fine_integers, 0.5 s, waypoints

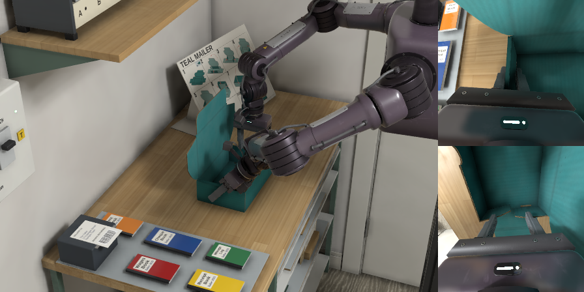R 520 -115 77, 1 0 -100, 99 -11 1, 63. L 568 110 34, 66 11 -75, -12 -96 -24, 20. Base. Camera 47 1624 1199, 27 -81 -53, -95 -31 -1
52018,-11516,7744,23394,20871,128,6327,56800,10952,3373,-27571,2950,-10196,2021,0,0,0

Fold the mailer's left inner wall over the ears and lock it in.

51953,-11678,6891,23397,20868,64,6412,56965,11243,2760,-27249,2945,-10146,3521,0,9,3
